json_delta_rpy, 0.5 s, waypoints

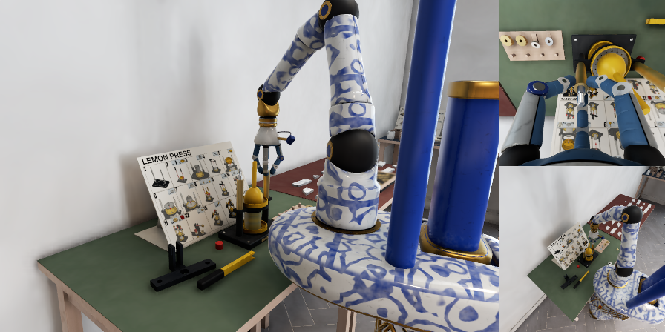R 353 -242 205, -1 1 -100, 71 71 0, 20, tips 0 -19 147, 14 9 147, -15 10 146. Base. Camera -21 778 493, 38 -89 -24, -92 -40 2

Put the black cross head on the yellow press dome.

{"arm": {"position": {"x": 14.6, "y": 67.6, "z": 67.9}, "rotation": {"roll": -0.3, "pitch": -0.2, "yaw": 9.0}, "grip": 0.52, "thumb": {"thumb_x": 0.0, "thumb_y": -26.6, "thumb_z": 0.1}, "index": {"index_x": 25.2, "index_y": 14.0, "index_z": 0.0}, "middle": {"middle_x": -25.9, "middle_y": 13.4, "middle_z": 0.8}}, "base": {"forward": 0.1, "left": 0.1, "turn_left": 0.0}}
